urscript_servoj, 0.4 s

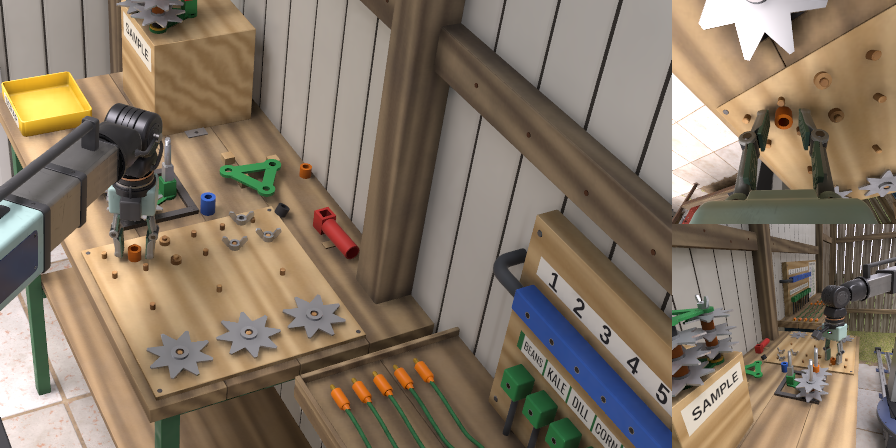R joints 47 83 86 87 0 -83 -20, 482 -457 2, 0 0 -100, -45 -89 0, 36. Torso joints 665. Base. Camera -866 -1 1184, 67 -41 -62, -46 -88 10
servoj([0.8142, 1.4507, 0.086, 0.087, 0.0020, -1.4506, -0.3503])
rq_move(158)
set_torso([0.665])
set_base([0.000, 0.000, 0.0000])

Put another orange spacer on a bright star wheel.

servoj([0.8144, 1.4504, 0.085, 0.087, 0.0021, -1.4498, -0.3501])
rq_move(230)
